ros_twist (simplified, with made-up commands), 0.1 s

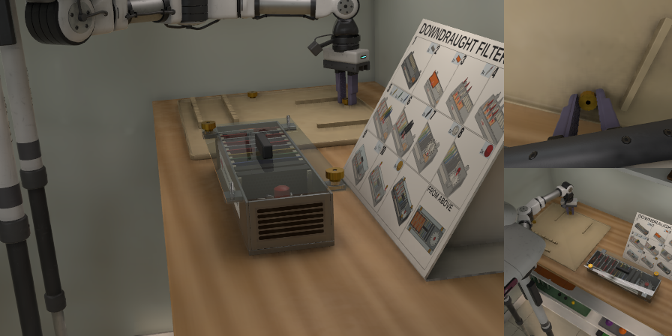R 865 203 819, 0 0 -100, -49 87 0, 25. Base. Camera 393 -1544 1232, 12 94 -30, 99 -15 -6

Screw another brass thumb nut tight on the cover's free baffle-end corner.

twist: {linear: {x: 0.000, y: 0.001, z: 0.021}, angular: {x: 0.00, y: 0.00, z: 0.00}}
gripper: {position: 0.000}
cmd_vel: {linear: {x: 0.000, y: 0.000}, angular: {z: 0.00}}
